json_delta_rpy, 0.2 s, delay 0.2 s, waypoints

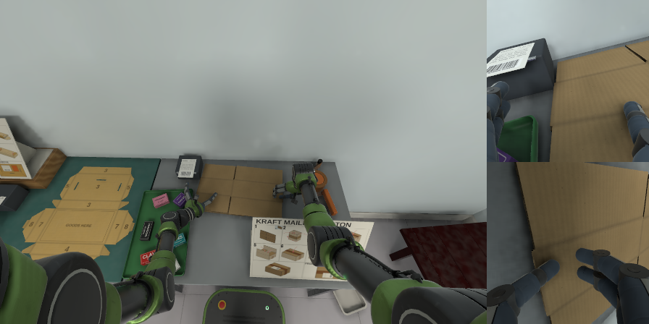R 594 -142 42, 5 56 -83, 7 83 56, 18, tips 0 -18 145, 12 17 147, -12 17 147. L 598 243 43, 95 -4 -31, -13 -95 -29, 126, tips 0 74 146, 12 -74 147, -12 -74 147. Base. Camera 106 5 977, 59 3 -81, 6 -100 0

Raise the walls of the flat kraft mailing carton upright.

{"right": {"position": {"x": 0.2, "y": -2.4, "z": -8.7}, "rotation": {"roll": -1.5, "pitch": 0.2, "yaw": 1.1}, "thumb": {"thumb_x": 0.0, "thumb_y": -0.1, "thumb_z": 0.0}, "index": {"index_x": 0.0, "index_y": 0.1, "index_z": 0.0}, "middle": {"middle_x": 0.0, "middle_y": 0.1, "middle_z": 0.0}}, "left": {"position": {"x": -2.2, "y": -8.8, "z": -2.8}, "rotation": {"roll": 0.8, "pitch": 0.2, "yaw": -0.6}, "thumb": {"thumb_x": 0.0, "thumb_y": 0.0, "thumb_z": -0.2}}, "base": {"forward": 0.0, "left": 0.1, "turn_left": 0.0}}
